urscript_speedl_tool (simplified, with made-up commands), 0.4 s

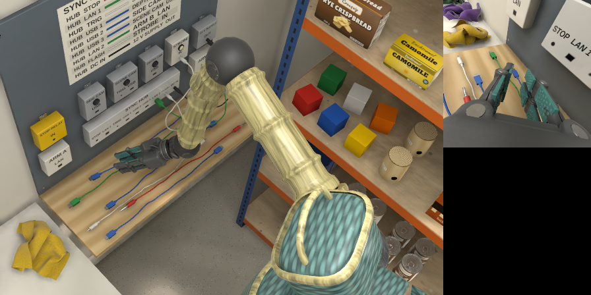R -150 1588 1005, -86 51 -2, -2 0 100, 26. Base. Camera 1696, 9 82 56, 99 -11 0

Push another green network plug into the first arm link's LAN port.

speedl(in_tool([0.045, -0.121, 0.187, 0.29, -0.05, -0.19]), a=5)
rq_move(196)
set_base([0.000, 0.000, 0.000])
